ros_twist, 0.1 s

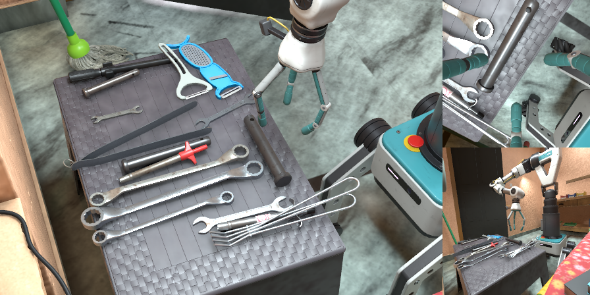R 368 -150 533, 11 -1 -99, -99 13 -11, 78, tips 0 -46 199, 40 22 199, -39 23 200. Camera 894 527 1464, -32 -55 -77, -88 48 1

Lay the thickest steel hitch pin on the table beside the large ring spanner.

twist: {linear: {x: -0.081, y: 0.010, z: 0.070}, angular: {x: 0.00, y: 0.00, z: 0.00}}
gripper: {position: 0.080}
thumb: {thumb_x: 0.000, thumb_y: 0.000, thumb_z: 0.000}
index: {index_x: 0.000, index_y: 0.000, index_z: 0.000}
middle: {middle_x: 0.000, middle_y: 0.000, middle_z: 0.000}
